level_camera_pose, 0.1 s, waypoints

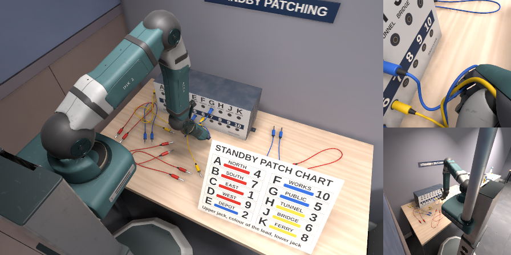R -14 878 740, -15 67 72, 75 56 -36, 39, tips 15 12 114, 14 89 117, 6 43 74. Base. Camera 963, -3 76 65, 100 5 0
R497719435485567572575556464039t500500500i500500500m500500500 B500500500

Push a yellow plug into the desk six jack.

R496719435481571568581550470043t500497501i501498501
